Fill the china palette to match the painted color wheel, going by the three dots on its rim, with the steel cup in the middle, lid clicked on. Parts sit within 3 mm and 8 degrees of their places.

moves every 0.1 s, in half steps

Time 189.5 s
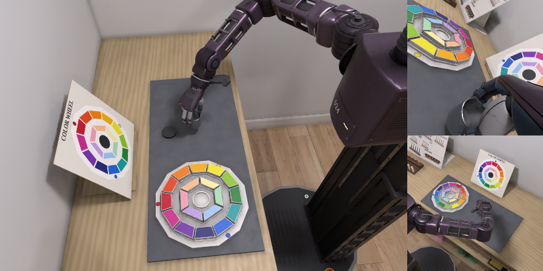C554 R491698416500600500439500421040t513512605i520565605m505564605r492534548l482534544e550624475

R513498356
R514500358
R512498359
R512498359
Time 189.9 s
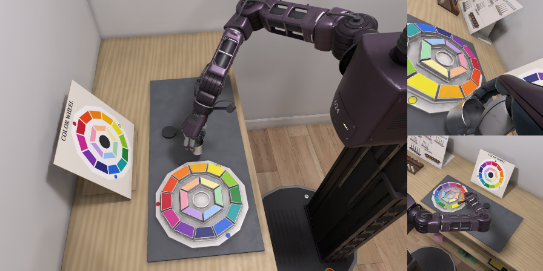C554 R493698389500600500439500421040t513512605i520565605m505564605r492534548l482534544e538629464

R511498357e437532410
R513498356
R511498357
R513510374
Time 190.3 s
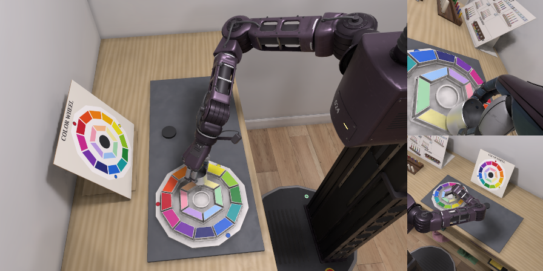C554 R495698361500600500439500421040t513513605i520565605m505564605r492534548l482534544e527636445

R509526403
R508532438
R504520471
hold
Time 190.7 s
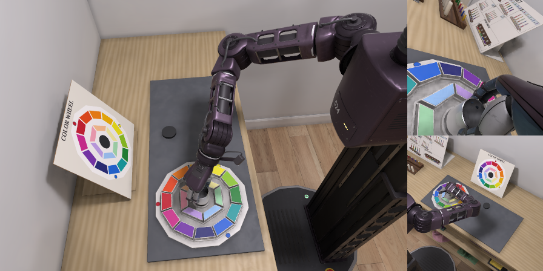C554 R496703351500600500439500421040t513512605i520565605m505564605r492534548l482534544e524642433

hold
hold
hold
hold
R501504497
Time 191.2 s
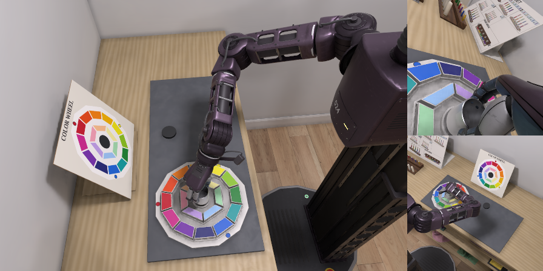C554 R496703351500600500439500421040t513512605i520565605m505564605r492534548l482534544e524642433

R501508497
R501512497
R502512499
R502512499
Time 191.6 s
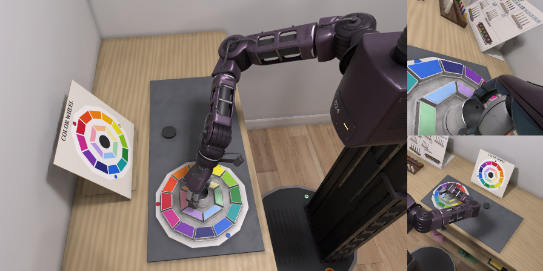C554 R496705351500600500439500421040t513512605i520565605m505564605r492534548l482534544e524643433

R501510497
R501508497
hold
hold
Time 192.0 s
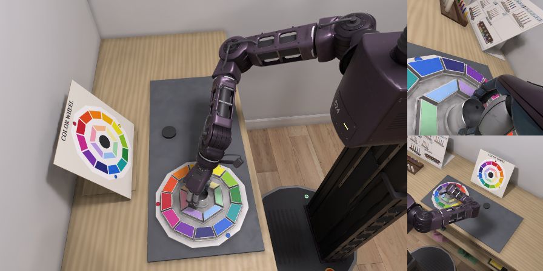C554 R496707351500600500439500421040t513512605i520565605m505564605r492534548l482534544e525644433

hold
Rt500509499i500496500m500495499r500501500
R504500498t500501500i500499500m500499500r500501500
Rt500498500i500502500m500502500r500499500
R502498499t500496500i500504500m500504500r500499500
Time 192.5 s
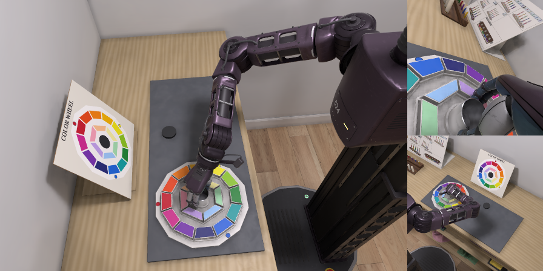C554 R496707351500600500439500421043t513511605i520566605m505566605r492534548l482534544e525644433

R501484497t500493500i500508500m500509500r500499501l500500501
R501466497t500486500i500514500m500515500r500500503l500500502e491474504
R501454497t500490500i500511500m500512500r500499503l500499503
R499454503r500500505l501498503
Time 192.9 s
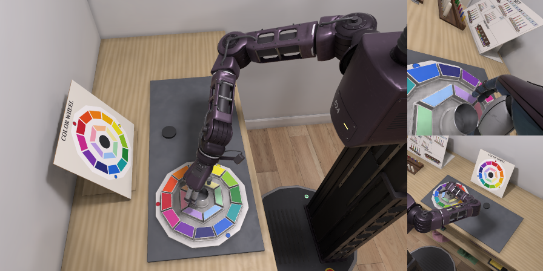C554 R496701351500600500439500421068t513499605i520579606m505580606r492534551l482534546e524640433

R490466525500502500500r500500504l501498503
R480480552
R466492581500504500500r500500502
R459496600500504500500l500500501
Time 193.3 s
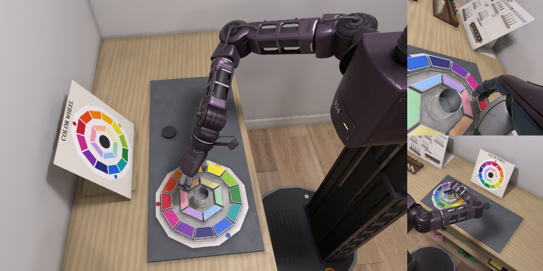C554 R491697362500600500437499422069t513499605i520580605m505580606r492534554l483532548e525636441

R454498611502504499500r500500501
R452498612500504500500e525464561
R452500612500506500500l500501501e527466556
R452500612
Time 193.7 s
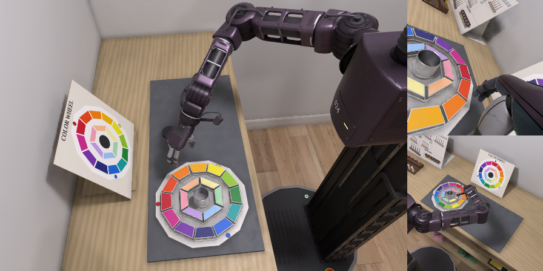C554 R482697384500600500435500424069t513499605i520580605m505580606r492534555l482532549e530630453

R454500611502504499500
R454502611500504500500
R454518611500506500500
R455538608
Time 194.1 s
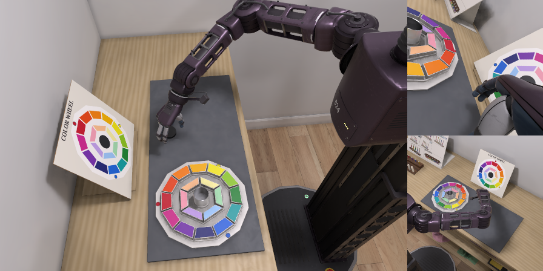C554 R473698403500600499433500426069t513499605i520580605m505580606r492534555l482533550e535628460

R462562587501504502500
R475574563
R489554532
R496524511
